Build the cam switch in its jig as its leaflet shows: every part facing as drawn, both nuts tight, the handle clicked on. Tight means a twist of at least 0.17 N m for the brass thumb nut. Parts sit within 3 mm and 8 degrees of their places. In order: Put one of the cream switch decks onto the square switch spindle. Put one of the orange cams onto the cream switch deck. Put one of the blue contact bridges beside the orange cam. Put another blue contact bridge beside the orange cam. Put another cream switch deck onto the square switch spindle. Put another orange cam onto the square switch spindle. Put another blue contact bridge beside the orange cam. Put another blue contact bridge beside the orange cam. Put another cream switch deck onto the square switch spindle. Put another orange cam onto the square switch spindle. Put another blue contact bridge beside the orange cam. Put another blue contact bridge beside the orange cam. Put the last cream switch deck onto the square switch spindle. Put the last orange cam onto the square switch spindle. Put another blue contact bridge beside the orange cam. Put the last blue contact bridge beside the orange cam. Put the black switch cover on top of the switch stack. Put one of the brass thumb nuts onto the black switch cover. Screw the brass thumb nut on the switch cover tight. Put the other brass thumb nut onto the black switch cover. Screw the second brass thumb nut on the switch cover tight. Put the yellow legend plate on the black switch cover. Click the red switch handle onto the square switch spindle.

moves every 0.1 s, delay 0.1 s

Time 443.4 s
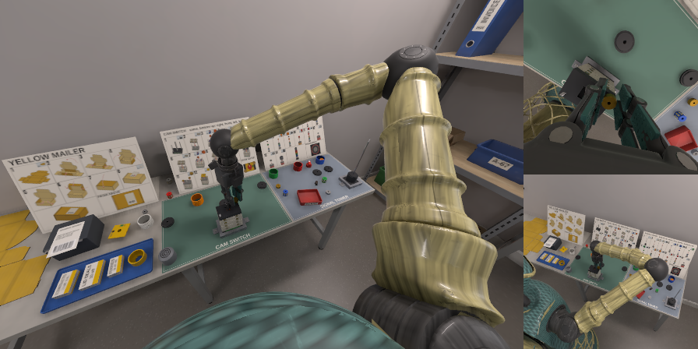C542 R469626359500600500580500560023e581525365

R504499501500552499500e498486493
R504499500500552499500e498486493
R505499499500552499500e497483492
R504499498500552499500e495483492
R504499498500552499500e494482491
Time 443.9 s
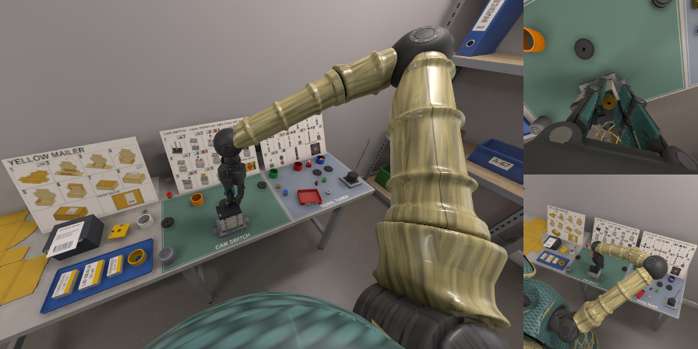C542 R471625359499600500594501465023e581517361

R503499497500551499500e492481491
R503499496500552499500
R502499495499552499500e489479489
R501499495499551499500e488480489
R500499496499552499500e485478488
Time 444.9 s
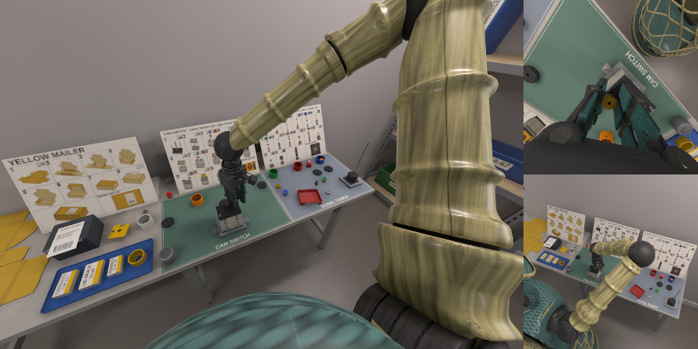C542 R472626355500600500429500430024e566493348

R503500504500454500500e521524515
R503501505500447500500e522528517
R500501504500447500500e519526516
R499500503500448500500e515524514
R499500504500449501500
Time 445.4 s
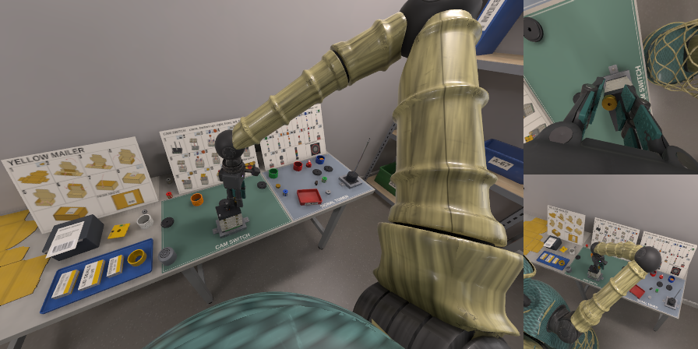C542 R473625357500600500493500400031e574503354

R498501504500449501500e511522511
R497500503500448500500e509521511
R497500503500448500500
R496500502500448501500e506517508
R496500501500448501500e505518508
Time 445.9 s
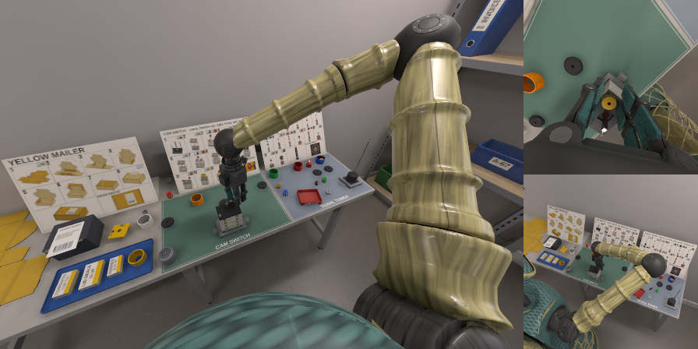C542 R472625359500600500580499439031e580514359

R496500501500448501500e503517508
R495500500500448501500e502514507
R495500499501448501500e501514507
R495500498501448501500e501515507
R497501497500448500500e501514506
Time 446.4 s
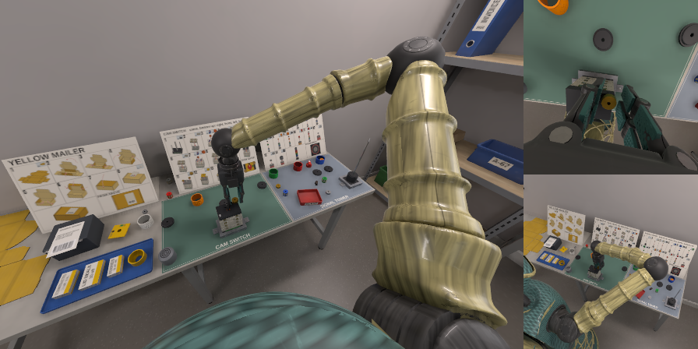C542 R470625359500600500594500535031e581523364

R497501496500449500500
R497499496500450501500e501511504
R498499497500466500500e502510504
hold
R500500500500498500500
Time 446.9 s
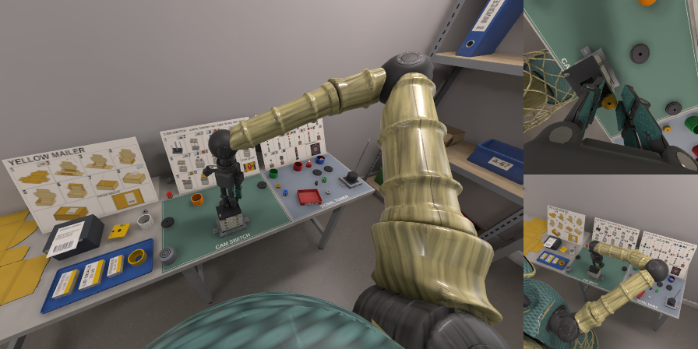C542 R468625358500600500532500595031e582529367

hold
hold
R501500502500523500488
R502500503500545500500e499490496
R502500503500551500500
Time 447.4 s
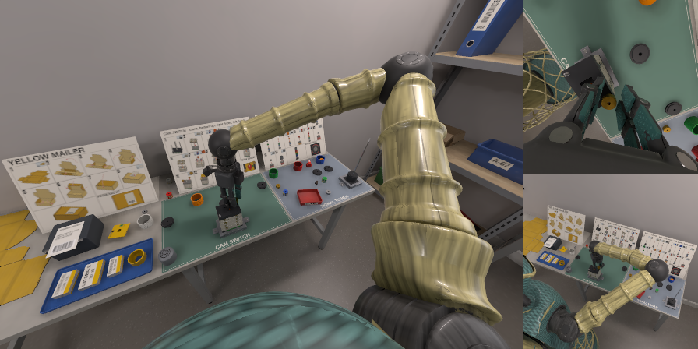C542 R468625358500600500544500590030e582528366

R503500503500552499500e498488495
R503500502500552499500
R504500502500552499495e499486494
R504500501500552499500e499486494
R504500500500552499500e498485493
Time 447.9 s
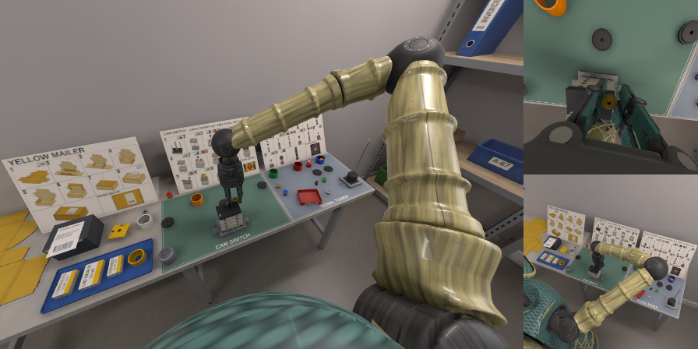C542 R470626359500600500599500513023e581521363

R505500499500552499500e496483492
R504500498500552499500e495482491
R504500497500552499500e493482491
R503500496500552499500e492481491
R502500496500552499500e490480490
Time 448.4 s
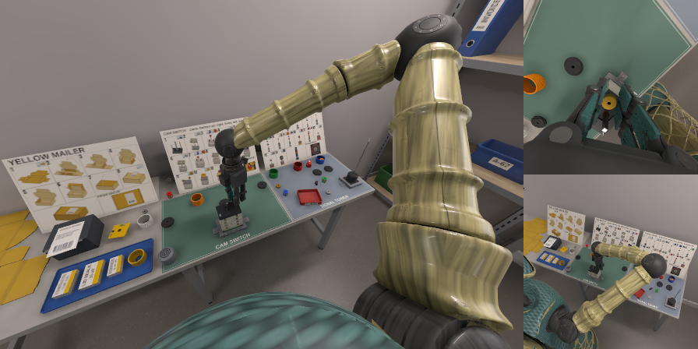C542 R472626359499600500564500423023e579512359

R502500496499552499500e488479489
R501500495499552499500e486477488
R500500495500552499500e483477488
R499500495500552499500e481476487
R498499496499553499500e478475485
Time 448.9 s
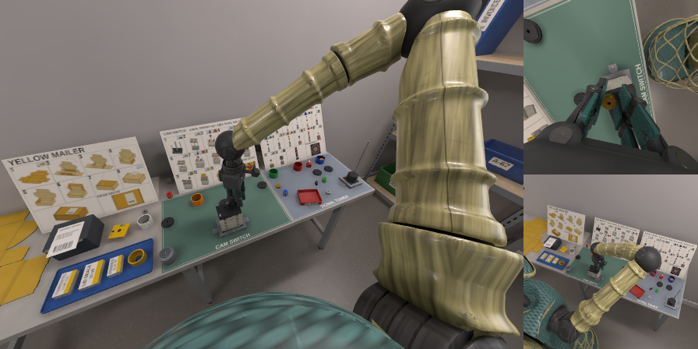C542 R473626356499600500470500405023e572500352

R498499497499540499515e482480487
R500500499500498500508
R502500502500462500500e517519512
R503500504500449500500
R502500505500448501500e520525515
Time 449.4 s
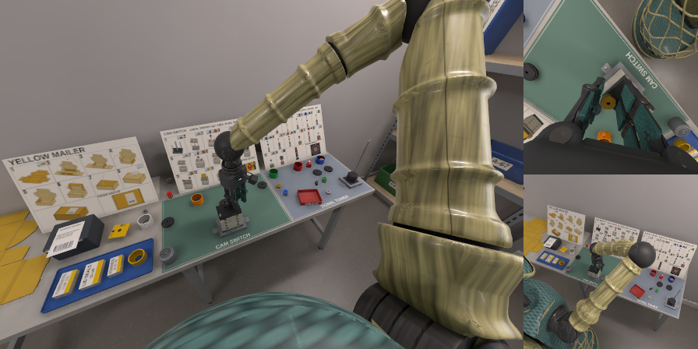C542 R473626356500600500447500415031e569497351

R499500504500448501500e518525515
R499500504500448500500e513524513
R499501504500448500500e511522511
R497500503500448501500e510520510
R497500502501448501500
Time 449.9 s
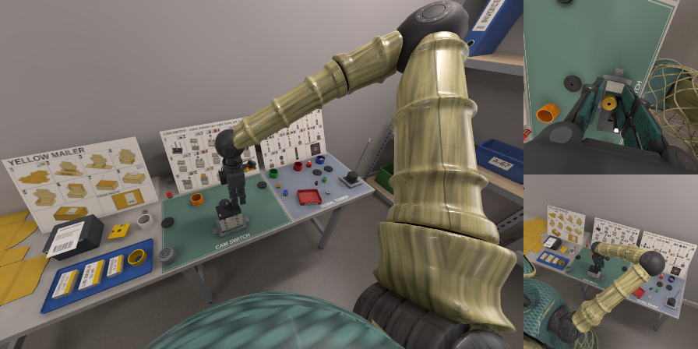C542 R473626358500600499543499410031e578510357

R497500502501448501500e506518508
R496500502500449500500
R495501502500448500500e502517509
R494500500500448501500e503517508
R495500499500448501500e503516507
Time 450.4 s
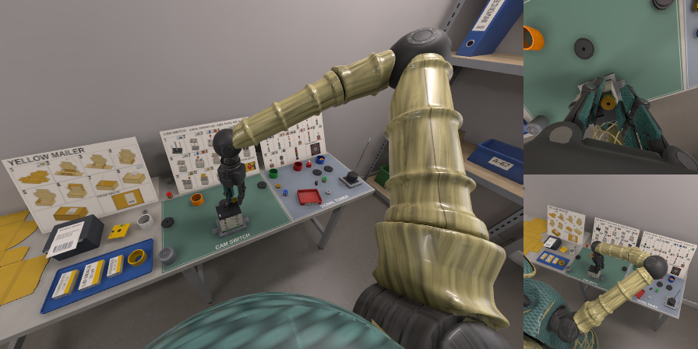C542 R471626359500600500599500487031e581520362

R496500498500448501500e502514506
R496500497500448500500e501513506
R496500497500448500500e501513506
R497500497500448501500e502512505
R499501497500468501488
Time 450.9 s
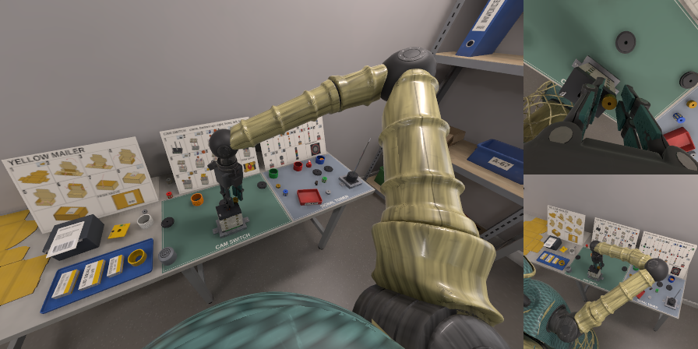C542 R469625359500600500564500577031e582527366

R501500500500510500500e500498499
R502499503500541499500
R502499503500552499500e499488495
R503499502500553499500
R504499502500552499495e499487494
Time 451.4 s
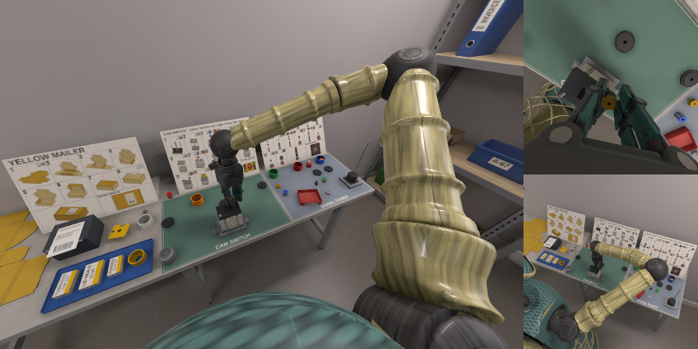C542 R469626359500600500580500560023e582526365

R504499501500551499500e499487494
R504499500501552499500e498485493
R504499499500552499500e497483492
R504499498500552499500e496482492
R504499498500552499500e494482492
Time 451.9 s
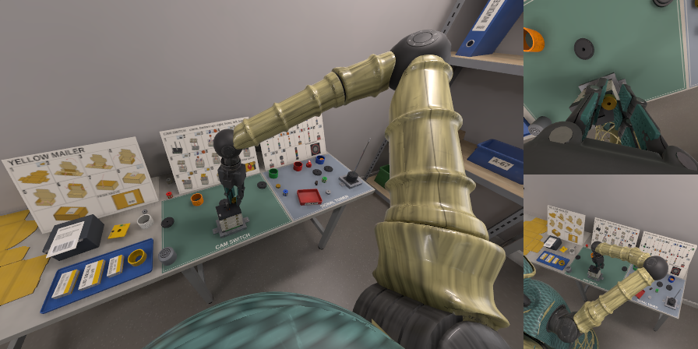C542 R471626359499600500594501465023e581518361

R503499497500552499500e493481491
R503499496499552499500
R502499496499552499500e490480490
R501499495499552499500e488480490
R500499495500552499500e486478489
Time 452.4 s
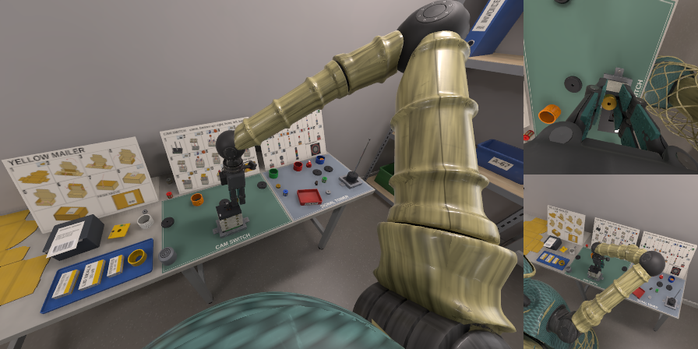C542 R473626358499600500521500402023e577508356

R500498495500552499500e484477487
R499498495499552499500e481476486
R497499496499553499514e478474484
R498499498500525499508e489488492
R501498501500481500500
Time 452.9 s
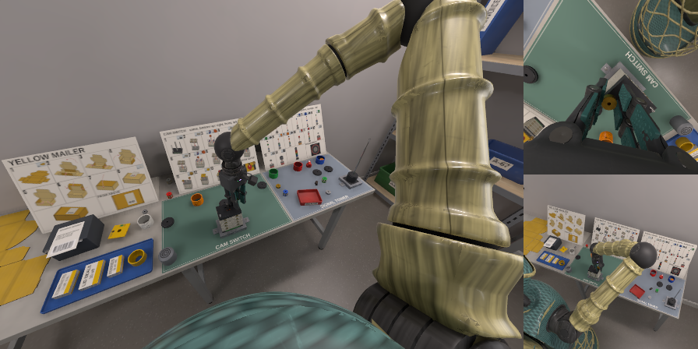C542 R472626355500600500429499430026e567495349

R503500504500454501500e520522514
R503501505500448501500e521526516
R500500503500448500500e517525514
R499500503501448500500
R499500504501448501500e512521511
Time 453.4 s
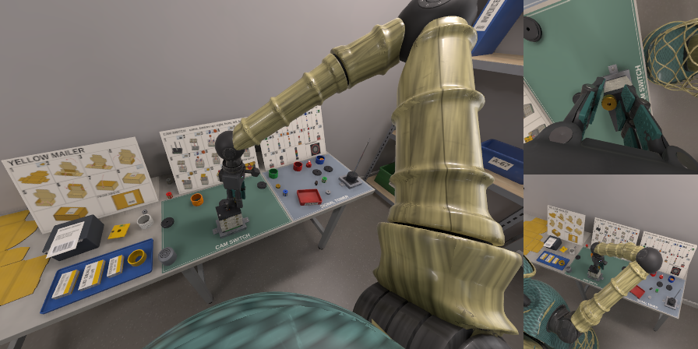C542 R473626357500600500492500400031e575505355

R499500504500448500500e511523512
R498501504500448500500e508521510
R496501503500448501500e506518508
R496500502500448501500e505517508
R496500501500448500500e503518509
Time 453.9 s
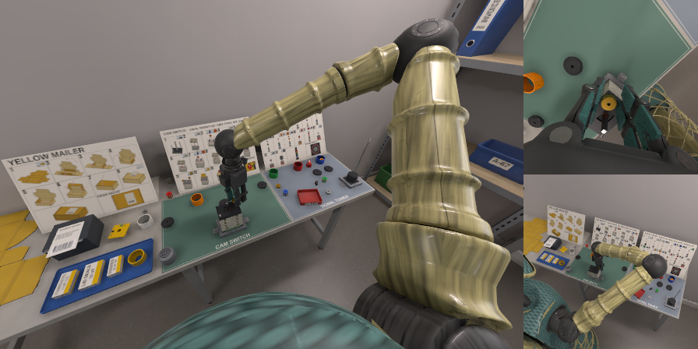C542 R472626359500600500580500440031e580516360

R495500501500448500500e502516508
R495500500500448501500e502514506
R495500499500449501500e502513506
R496500498500449501500e501513506
R496500497500448501500e501511505
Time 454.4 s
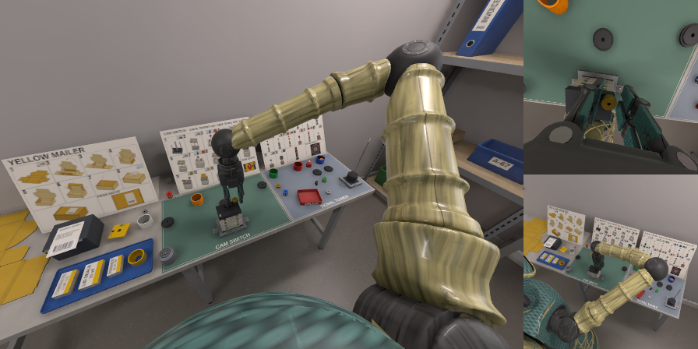C542 R470626359500600500594500534031e581524364

R497500496500448500500e501512505
R497500496500450500500e501514506
R498500497500466501500
R500500499500487500500
R500500499500498500500
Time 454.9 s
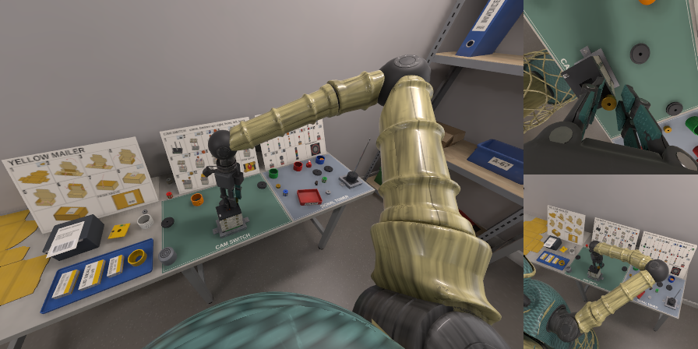C542 R468626358500600500533500595031e582530367

hold
R500500500500502500488
R501499502500518500500
R501499503500539500500e499491496
R502499503500550499500
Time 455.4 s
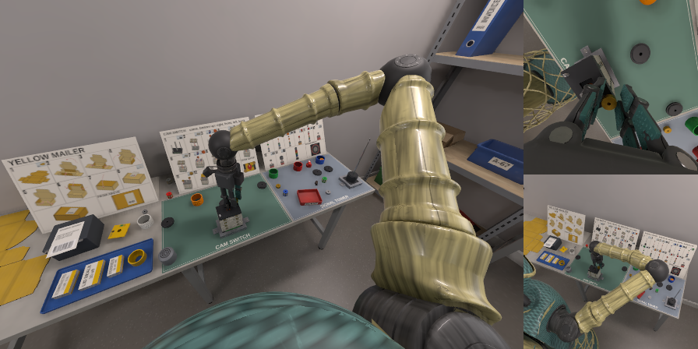C542 R468626358500600500541500591023e582529366

R503499503500552499500e499488495
R503499502500552499495
R504499501500552499500e499486494
R504498500500551499500e499487494
R504498500500552499500e498485493
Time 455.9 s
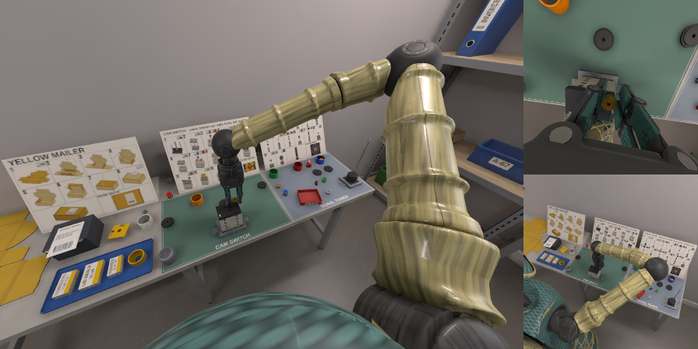C542 R470626359500600499599501516022e581523364

R504498499500552499500e496483492
R504499498500552499500e495483492
R503499497500552498500e494482492
R503498496500551499500
R502498495499551499500e491480490
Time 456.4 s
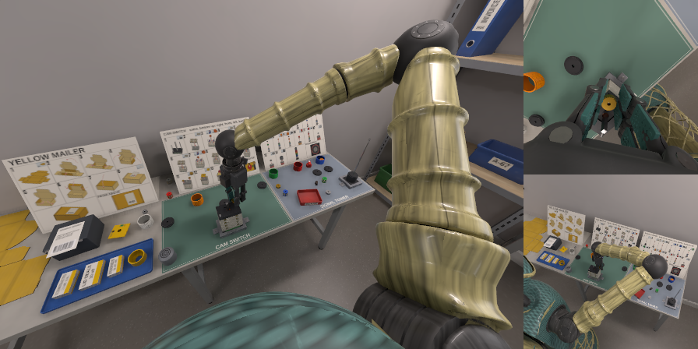C542 R472626359499600500567501426022e580514360

R501498495499552499500e489481491
R500498496499552499500e488479490
R499498496499552499500e486478489
R498498495500552499500e484477487
R498498496500552499500e482476486
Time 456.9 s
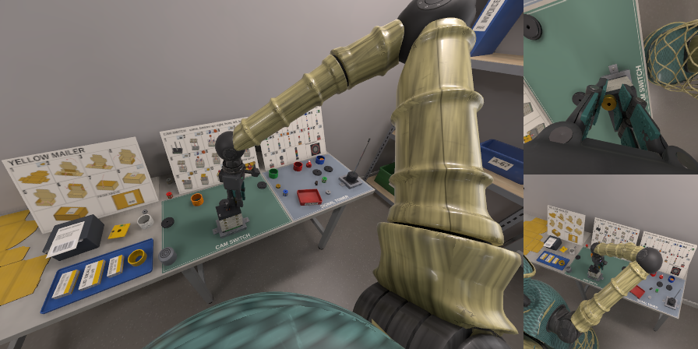C542 R473626356500600500474500403022e573503354

R498498497500547500514e482478486
R499498499500511500508
R502498502500469500500e515516509
R503501504499450500500
R502501505500447501500e519526515
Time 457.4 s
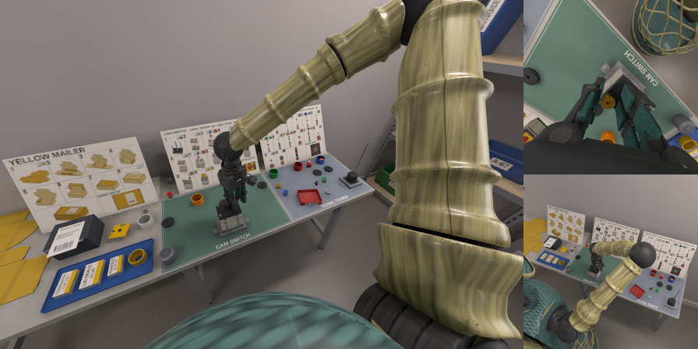C542 R473626356500600500442500419031e570498351

R500500504500448501500e517524513
R500500503500449500500e513523512
R499501504500448500500
R498501504500448501500e509520509
R497500502500448501500e508520509
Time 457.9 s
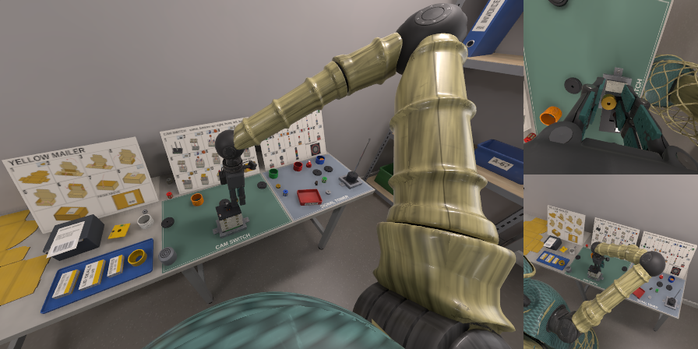C542 R473626358500600500537499407031e578511358

R497500502500448501500
R496500502501449501500e503516508
R495500501501448500500e503517508
R495500501500448500500e502517508
R495500500500448501500e502515507
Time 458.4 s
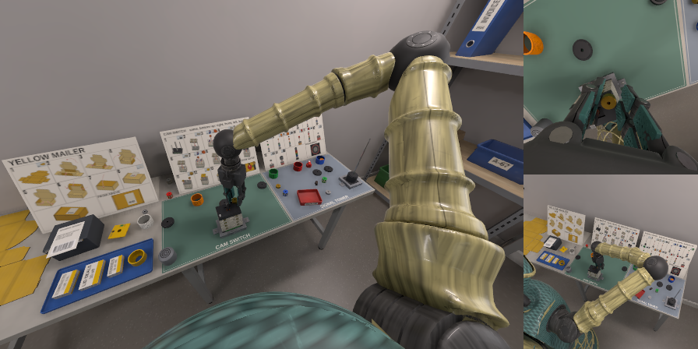C542 R471626359500600500598500481030e581520362

R495500499500449501500e501513506
R496500497500448500500e500513506
R496500497500448500500e501513506
R497500496500448501500e502510504
R498501496500459501488e502509503
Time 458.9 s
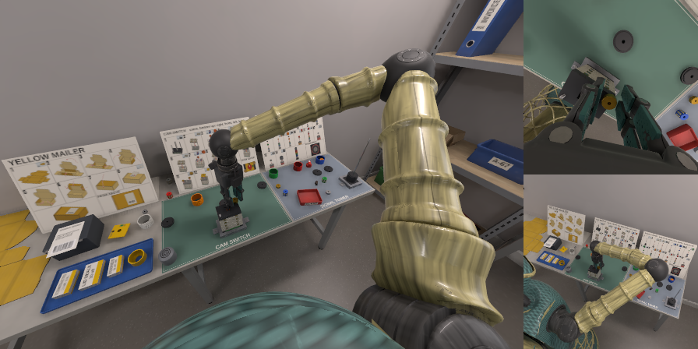C542 R469626359500600500568500573030e582528366

R500500499500497500500e501503501
R502500503500535499500e500494498
R502500503500550500500
R503499503500552500500
R504499502500552499495e499487494
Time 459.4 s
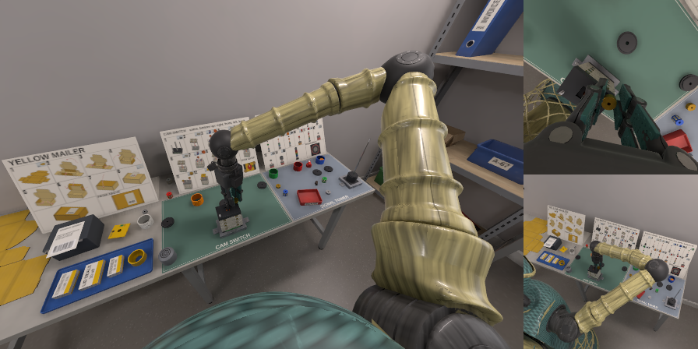C542 R469626359500600500576500565023e582527366

R504499501500552499500e499489495
R504499500500552499500e498486494
R504499499500552499500e497484493
R504499498500552499500e496484492
R504499498500552499500e495483492
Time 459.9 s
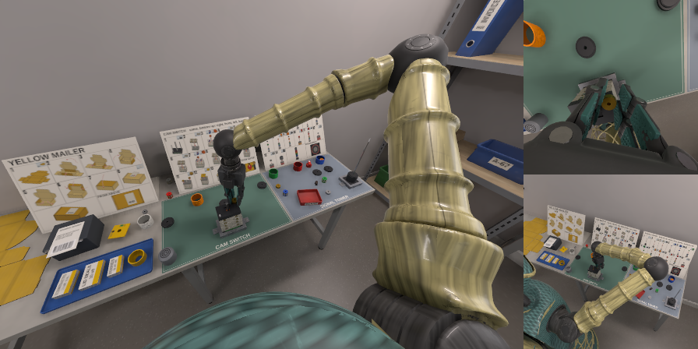C542 R471626359499600500596501471023e581520362

R503499497500552499500e494482492
R502499496500552499500
R502499496499552499500e491481491
R501499496499552499500e491482491
R500499495500552499500e488480490
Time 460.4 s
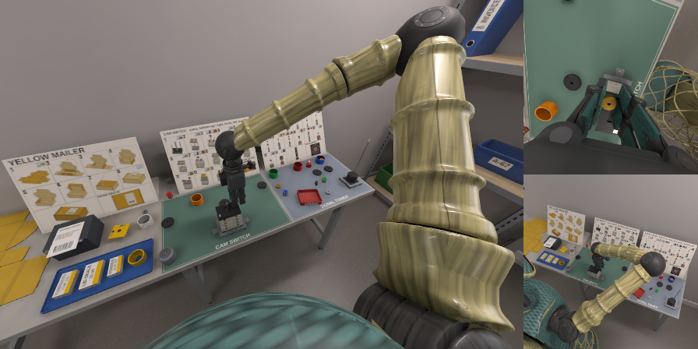C542 R473626358500600500527500404023e578510358

R499499495500552499500e485478488
R498499496500552500500e483476487
R497499496500551500500e481476486
R498499497500538499515e484482489
R500499500500499500508
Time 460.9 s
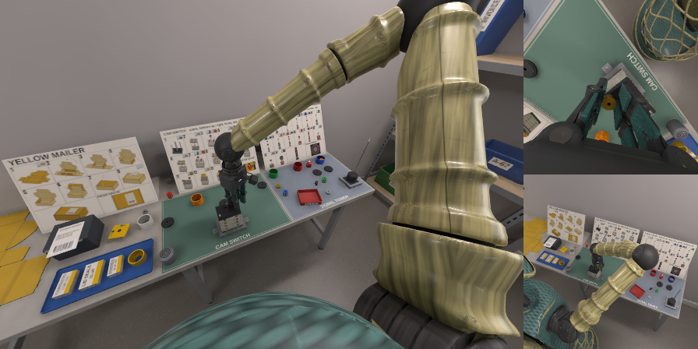C542 R472626355500600500434500425023e569498351

R502499503500464500500e516517511
R503500504500450500500
R501501504500448500500e517524514
R499500503500448500500e516524513
R499500504500448501500
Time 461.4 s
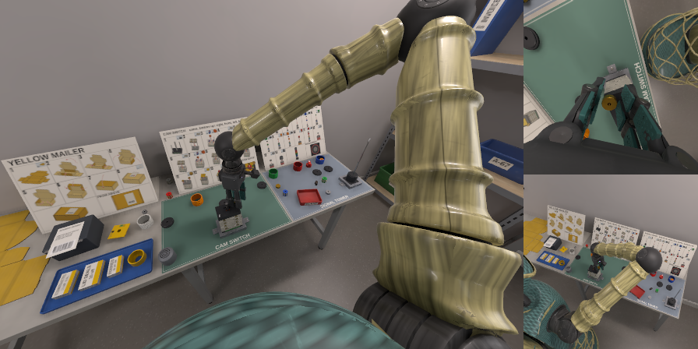C542 R473626356500600500483500401031e575505355

R499500505500448501500e511520509
R498500504500448500500e509520510
R497500503500448500500e507519509
R496501502500448501500
R496501501500449501500e504517508
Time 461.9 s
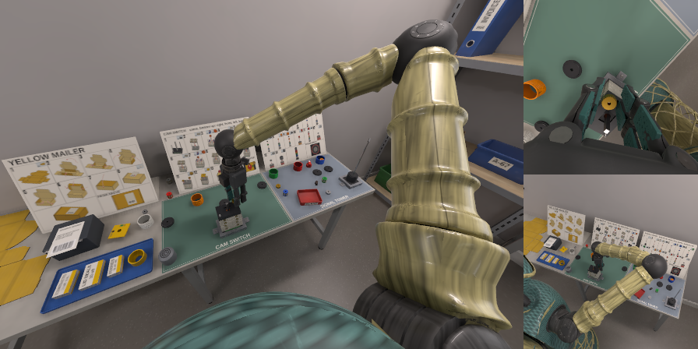C542 R472626359500600500574500433031e580516361

R496500501500449501500e503517508
R496500501500449501500e502513506
R495500500501448501500e501513506
R495500498501448500500e500515507
R496500497500448500500e500513506
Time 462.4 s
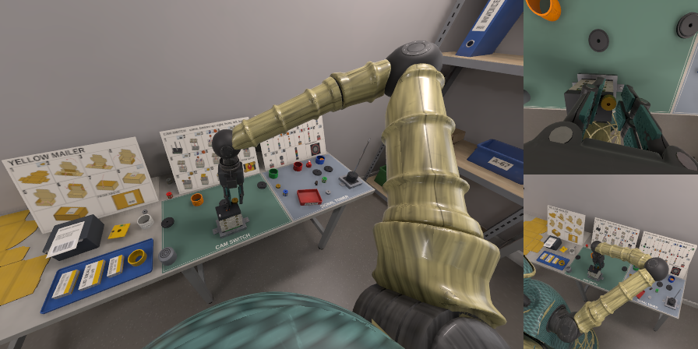C542 R470626359500600500597500525031e582525364

R496500497500448501500e501510504
R497500496500448501500e501511504
R498500496500456500500e501511504
R499500498500477500500
hold
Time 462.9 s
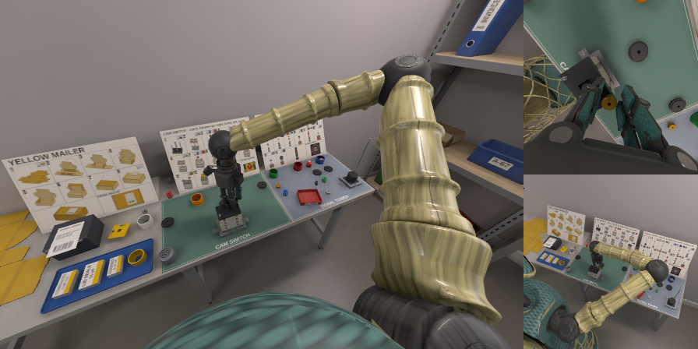C542 R468626358500600500536500593031e582531367

hold
R501499502500523500488
R502498504500545500500e500490496
R503498503500551499500e501490496
R504499503500552499500
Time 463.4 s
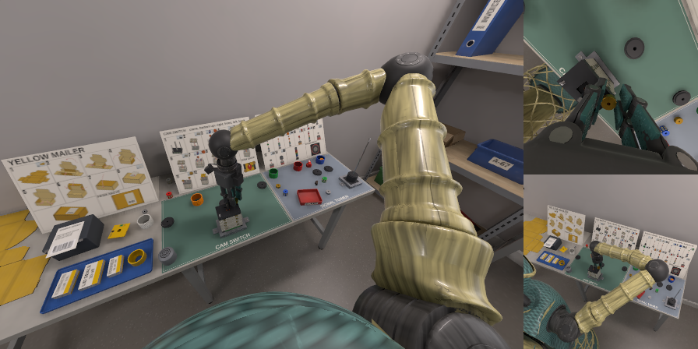C542 R469626358500600500560500580023e582529366

R504499502500552500500e500487494
R504499501500552499494e500488495
R504499500500552499500e498486494
R504499500500551499500e498485493
R504499499500551499500e497484492
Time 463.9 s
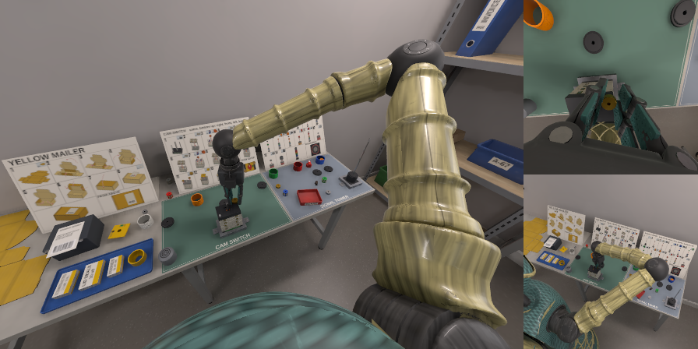C542 R471626359500600500600500492023e582522363

R504499498500552499500e496483492
R503499497500552499500e495482492
R503499496500551499500
R502499496500552499500e491481491
R501499496499552499500e490482492
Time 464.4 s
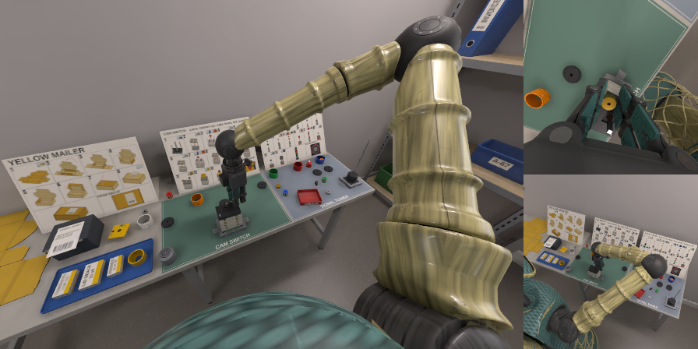C542 R473626358499600500548500412023e579513359

R500499495499552499500e489480490
R499499495500551499500e486479489
R498499496500552499500e484477488
R497499496500552500500e482476487
R498499497500542500514e485480488
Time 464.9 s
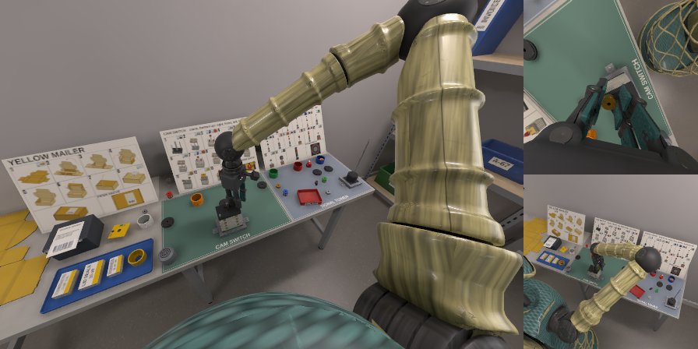C542 R473626356500600500452500412023e572501353

R500499500500503500508
R502499502500466500500e515517510
R503500504500451500500
R502501505500448501500e518524513
R499500503500447501500e516525513
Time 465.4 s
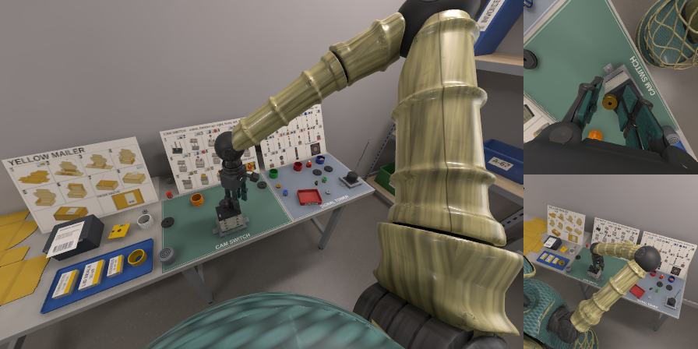C542 R473626356500600500461500408037e573502353

R499500504500448500500
R499500505500449500500e509520509
R498500504500448501500e509521509
R497500502500448501500e507519509
R496500502501448501500
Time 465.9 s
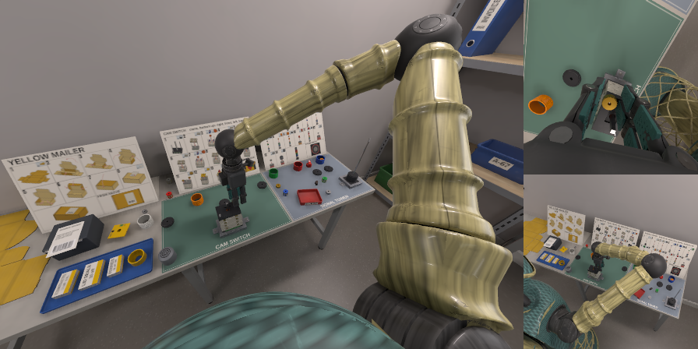C542 R473626358500600499557500418031e580514359

R496501502501448501500e503516507
R496500501500448500500e503517508
R496500501500448500500e502516508
R495500500500449501500e501514506
R495500498500448501500e501512505
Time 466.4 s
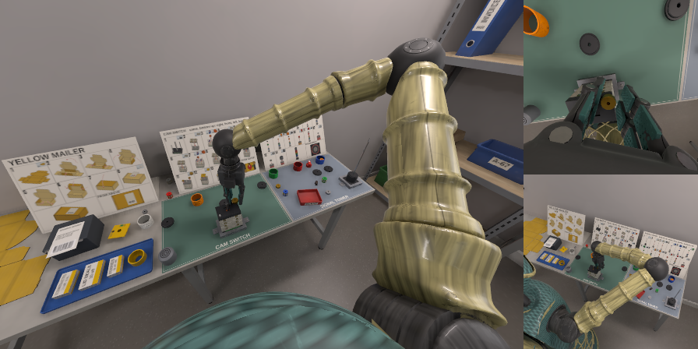C542 R470626359500600500600500503031e582523364

R495500497500448501500e500514506
R496500497500448500500e500513506
R497500497500448500500e501512505
R498500497500461501488
R501500499500501500500
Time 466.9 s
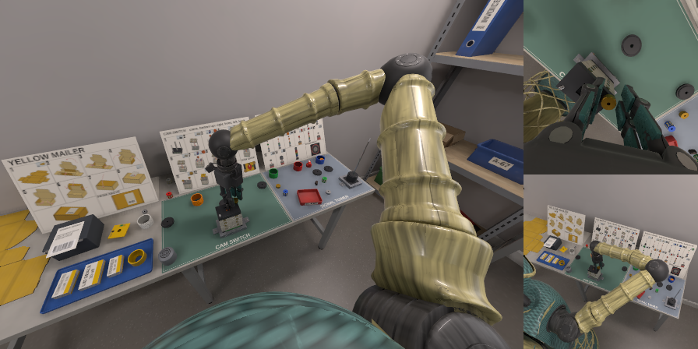C542 R468626358500600500552500586031e582530367

R502500502500537500500e500492497
R502500503500551500500
R503500503500552499500e500490496
R504500502500552499495
R504500501500552499500e500487494
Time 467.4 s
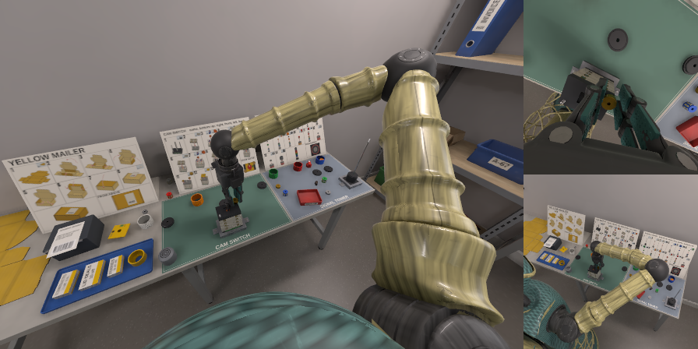C542 R469626359500600500588500547023e582527365

R504500500500552499500e498486494
R504500499500552499500e498485493
R504500498500552499500e496484493
R504500497500552499500e495484493
R503500497500551499500e493483493
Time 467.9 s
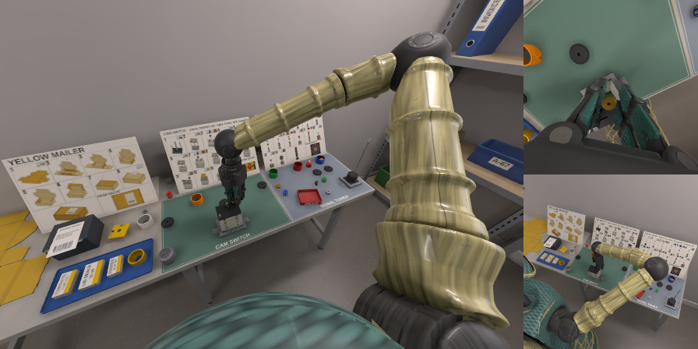C542 R472626359499600500587501450023e582519362

R502500496499552499500
R501500496499552499500e490481491
R501499496499551499500e490482491
R500499496499551499500e488481491
R499499496500552499500e485479490
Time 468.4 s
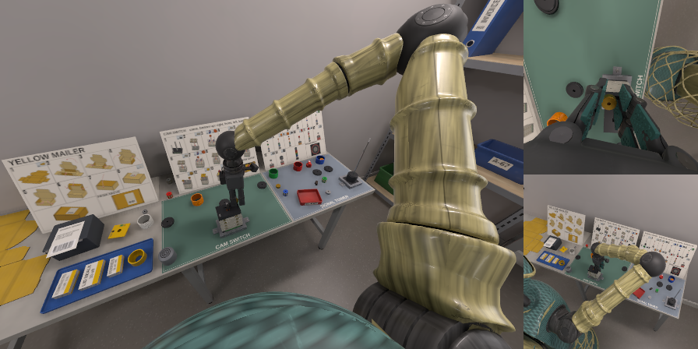C542 R473626357499600500506500400023e578509357

R498499496500552499500e484478488
R497499496500552499500e481477487
R498499498500536499515
R500499500500495500508
R502500502500461501500e515518510
